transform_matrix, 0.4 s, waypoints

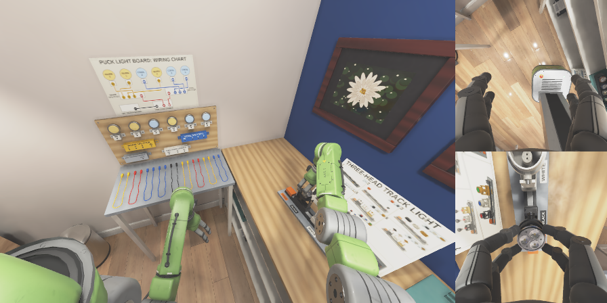R 676 -276 157, -1 -1 -100, -52 85 0, 35, tips 19 -25 146, 18 26 146, -18 26 146, -18 -25 146. L 391 244 78, 0 0 -100, 0 -100 0, 126, tips 18 74 147, 18 -74 147, -18 -74 147, -18 74 147. Base. Camera 118 19 794, 77 17 -62, 22 -98 0
right matrix: -0.852 -0.523 -0.006 0.676 -0.523 0.852 -0.005 -0.276 0.008 -0.001 -1.000 0.157; gripper: 0.035; thumb: 0.019 -0.025 0.146; index: 0.018 0.026 0.146; middle: -0.018 0.026 0.146; ring: -0.018 -0.025 0.146
left matrix: 1.000 -0.004 0.001 0.391 -0.004 -1.000 0.003 0.244 0.001 -0.003 -1.000 0.078; gripper: 0.126; thumb: 0.018 0.074 0.147; index: 0.018 -0.074 0.147; middle: -0.018 -0.074 0.147; ring: -0.018 0.074 0.147
base: 0.000 0.000 0.000

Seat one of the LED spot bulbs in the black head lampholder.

right matrix: -0.852 -0.523 -0.007 0.675 -0.523 0.852 -0.005 -0.276 0.009 0.000 -1.000 0.156; gripper: 0.046; thumb: 0.019 -0.030 0.146; index: 0.018 0.031 0.146; middle: -0.018 0.031 0.146; ring: -0.018 -0.031 0.147
left matrix: 1.000 -0.004 0.000 0.391 -0.004 -1.000 0.003 0.243 0.000 -0.003 -1.000 0.078
